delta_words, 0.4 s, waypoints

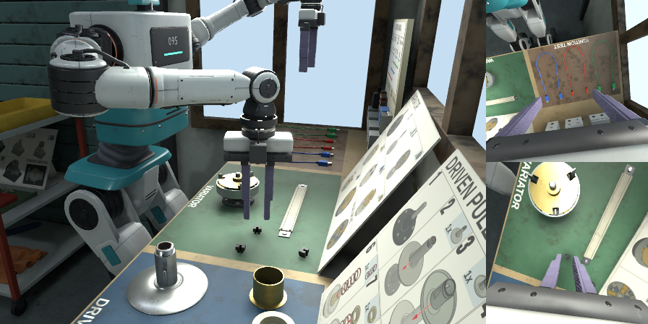R 29 370 703, 0 100 0, 100 0 -5, 29. L 206 136 1254, 0 100 0, 33 0 94, 128. Base. Camera 1217, 0 35 94, 100 0 0

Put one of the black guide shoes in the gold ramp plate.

R right 1 down 1 near 3 tipaway 0 L right 0 B500500500
